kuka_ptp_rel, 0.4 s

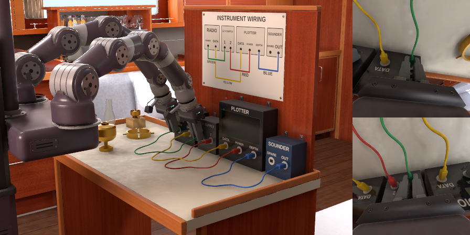R joints -22 67 7 56 -13 32 32, 632 18 900, 34 0 -94, -1 100 0, 13. L joints -3 58 8 75 -3 19 5, 627 168 902, 34 0 -94, 0 100 0, 13. Torso joints 762. Base. Camera -490 -1438 1398, 56 80 -23, 82 -58 -1

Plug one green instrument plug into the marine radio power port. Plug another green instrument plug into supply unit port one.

R: PTP_REL {A1 -0.06, A2 -0.41, A3 0.02, A4 0.43, A5 0.43, A6 0.39, A7 -0.40}
R: GRIP(0.0)
L: PTP_REL {A1 0.01, A2 -1.84, A3 0.95, A4 2.34, A5 -0.23, A6 -1.56, A7 0.23}
L: GRIP(0.0)
